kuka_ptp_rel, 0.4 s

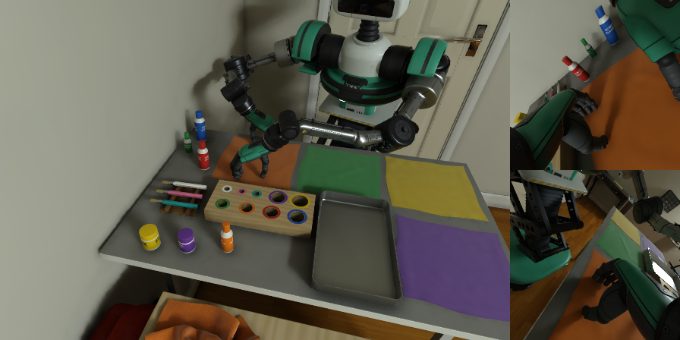R joints 60 60 -46 109 107 -88 -69, 426 -189 15, 0 0 -100, -36 93 0, 55, tips 15 12 124, 21 82 126, 4 81 125, -12 83 122, -28 84 109. L joints 77 1 -55 64 63 -71 -21, 594 -130 15, 0 0 -100, -35 94 0, 55, tips 15 -12 124, 21 -82 125, 4 -82 125, -12 -83 122, -28 -84 109. Torso joints 166. Base. Camera 1236 302 630, -66 -43 -61, -55 83 1

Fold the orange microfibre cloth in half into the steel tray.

R: PTP_REL {A1 -0.22, A2 -0.12, A3 -0.10, A4 -0.32, A5 -0.22, A6 0.12, A7 -0.35}
R: GRIP(54.7)
L: PTP_REL {A1 -0.12, A2 -0.10, A3 -0.02, A4 -0.36, A5 -0.04, A6 0.21, A7 -0.27}
L: GRIP(56.0)
